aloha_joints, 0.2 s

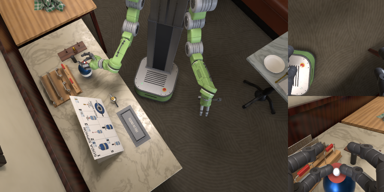R joints 1 -19 46 71 70 115 -44, 430 -445 1052, -5 -95 -31, -100 6 -3, 35, tips 18 -26 147, 18 25 147, -18 13 142, -18 -12 142. L joints 26 -6 37 72 127 122 -64, 438 425 904, -2 20 -98, 99 10 0, 126, tips 18 73 147, 18 -73 147, -18 -73 147, -18 73 147. Torso joints 828. Base. Camera 938 138 2180, -32 -10 -94, -29 96 0
[0.457, -0.109, 0.643, 1.254, 2.221, 2.124, -1.119, 1.00, 0.018, 0.073, 0.147, 0.018, -0.073, 0.147, -0.018, -0.073, 0.147, -0.018, 0.073, 0.147, 0.026, -0.338, 0.811, 1.241, 1.214, 2.005, -0.763, 0.28, 0.018, -0.026, 0.147, 0.018, 0.025, 0.147, -0.018, 0.013, 0.142, -0.018, -0.012, 0.142, 0.828, 0.000, 0.000, 0.000]

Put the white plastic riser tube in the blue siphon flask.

[0.456, -0.107, 0.642, 1.252, 2.221, 2.124, -1.118, 1.00, 0.018, 0.073, 0.147, 0.018, -0.073, 0.147, -0.018, -0.073, 0.147, -0.018, 0.073, 0.147, -0.030, -0.262, 0.830, 1.212, 1.321, 2.169, -0.766, 0.43, 0.018, -0.036, 0.147, 0.018, 0.036, 0.147, -0.018, 0.032, 0.145, -0.018, -0.031, 0.145, 0.828, 0.000, 0.000, 0.000]
